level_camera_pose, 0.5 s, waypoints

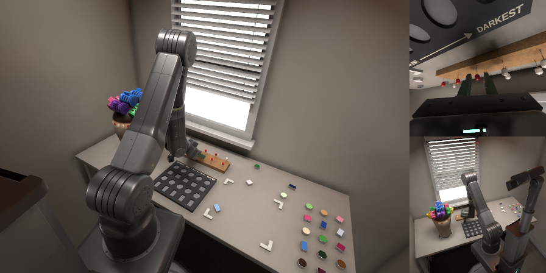R 20 623 765, 61 68 42, -57 0 82, 28. Base. Camera 672, 4 56 83, 100 -6 0
R505656441561568542443500582028 B500500500

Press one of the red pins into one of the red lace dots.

R505656441561568542443500582000
